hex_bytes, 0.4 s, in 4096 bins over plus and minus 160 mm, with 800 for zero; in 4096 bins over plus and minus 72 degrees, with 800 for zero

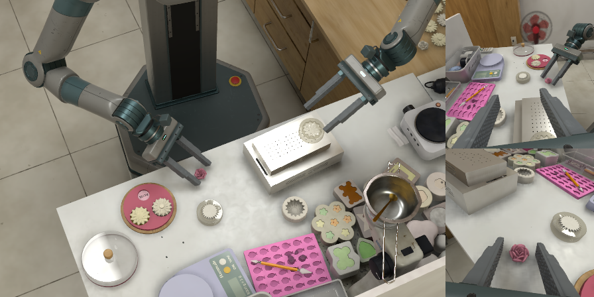R -25 1775 922, 72 60 -34, -42 0 -91, 56. L 275 1552 968, -73 49 -48, -55 0 84, 70. Base. Camera 2545, 2 87 49, 100 -2 0

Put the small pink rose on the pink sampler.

7FE8077FA800800800C9780080080080080080073B800800800
